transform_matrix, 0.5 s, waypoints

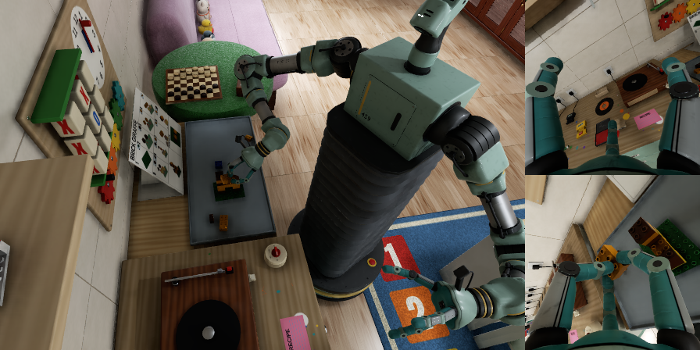R 468 -295 177, 77 -16 -62, -61 12 -79, 16, tips 0 -6 138, 20 3 144, -20 3 143. L 449 379 449, 84 -53 -7, -53 -85 3, 142, tips 0 82 147, 71 -41 147, -71 -41 147. Base. Camera 802 335 1138, -36 -47 -80, -82 57 3
right matrix: -0.199 -0.607 0.769 0.468 -0.980 0.123 -0.156 -0.295 0.001 -0.785 -0.619 0.177; gripper: 0.016; thumb: 0.000 -0.006 0.138; index: 0.020 0.003 0.144; middle: -0.020 0.003 0.143
left matrix: 0.076 -0.531 0.844 0.449 -0.014 -0.847 -0.532 0.379 0.997 0.029 -0.072 0.449; gripper: 0.142; thumb: 0.000 0.082 0.147; index: 0.071 -0.041 0.147; middle: -0.071 -0.041 0.147
base: 0.000 0.000 0.000

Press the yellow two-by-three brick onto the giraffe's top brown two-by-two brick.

right matrix: -0.389 -0.572 0.722 0.481 -0.921 0.237 -0.308 -0.357 0.005 -0.785 -0.619 0.163; gripper: 0.001; thumb: 0.000 -0.001 0.135; index: -0.015 -0.004 0.121; middle: 0.015 -0.004 0.121
left matrix: 0.076 -0.531 0.844 0.449 -0.012 -0.847 -0.532 0.379 0.997 0.030 -0.071 0.449
